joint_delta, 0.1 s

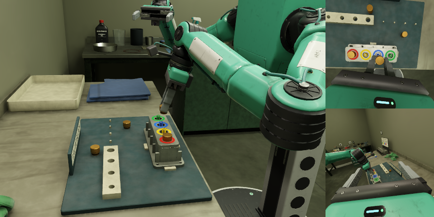R joints 45 49 -27 130 -86 45 -10, 496 -92 362, 32 94 -13, 95 -32 1, 110. L joints 67 50 -67 132 -115 97 68, 487 188 134, 31 -4 -95, -11 -99 0, 25. Torso joints 610. Camera 624 942 424, -16 -92 -36, -99 16 3

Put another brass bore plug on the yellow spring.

R500500500500500500499500 L481557509498491479487476
